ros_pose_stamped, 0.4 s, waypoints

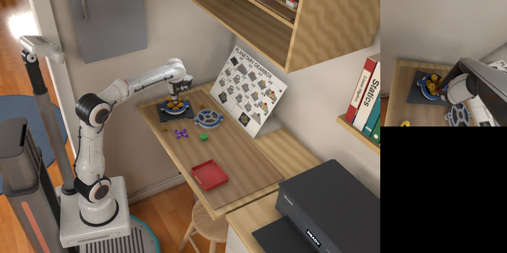R 493 407 120, 1 1 -100, 36 93 1, 0, tips 21 51 177, 23 78 178, 9 64 89, -15 61 80, -31 60 72. Base. Camera 215 -1037 1245, 18 73 -67, 97 -23 1
pose: {position: {x: 0.4927, y: 0.4065, z: 0.1201}, orientation: {x: 0.180, y: 0.984, z: 0.005, w: 0.003}}
gripper: {position: 0.0000}
thumb: {thumb_x: 0.0212, thumb_y: 0.0512, thumb_z: 0.1766}
index: {index_x: 0.0228, index_y: 0.0785, index_z: 0.1785}
middle: {middle_x: 0.0091, middle_y: 0.0645, middle_z: 0.0892}
ring: {ring_x: -0.0147, ring_y: 0.0607, ring_z: 0.0796}
little: {little_x: -0.0313, little_y: 0.0595, little_z: 0.0719}
base: {forward: 0.0000, left: 0.0000, turn_left: 0.000}

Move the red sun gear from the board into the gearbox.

pose: {position: {x: 0.4935, y: 0.4388, z: 0.1147}, orientation: {x: 0.074, y: 0.997, z: 0.009, w: 0.001}}
gripper: {position: 0.0005}
thumb: {thumb_x: 0.0215, thumb_y: 0.0587, thumb_z: 0.1743}
index: {index_x: 0.0242, index_y: 0.0721, index_z: 0.1762}
middle: {middle_x: 0.0091, middle_y: 0.0644, middle_z: 0.0889}
ring: {ring_x: -0.0150, ring_y: 0.0611, ring_z: 0.0793}
little: {little_x: -0.0306, little_y: 0.0595, little_z: 0.0717}
base: {forward: -0.0006, left: -0.0002, turn_left: 0.000}
